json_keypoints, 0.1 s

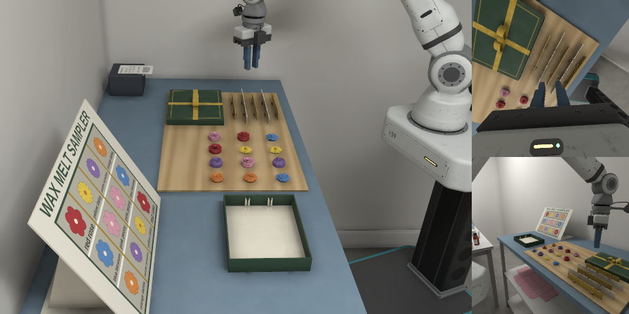R 455 -405 169, -1 0 -100, -97 -24 1, 20. Base. Camera 1107 925 721, -36 -78 -51, -92 40 4
{"arm": {"points": [456.9, -404.8, 288.8, 474.9, -399.7, 168.6, 435.7, -409.3, 169.1]}, "base": [0.0, 0.0, 0.000]}

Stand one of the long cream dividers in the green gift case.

{"arm": {"points": [466.9, -413.6, 265.6, 485.5, -411.6, 145.3, 445.2, -414.5, 145.9]}, "base": [-0.1, 0.0, 0.000]}
